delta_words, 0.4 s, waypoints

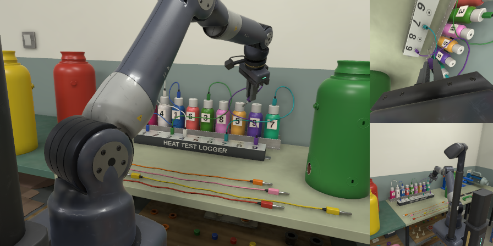R 237 145 983, 9 88 47, -40 -40 82, 12. Base. Camera 375, 1 25 97, 100 -2 0

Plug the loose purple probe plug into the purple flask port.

R right 59 up 6 away 61 tipaway 3 ccw 10 tipright 21 close 12 B500499500
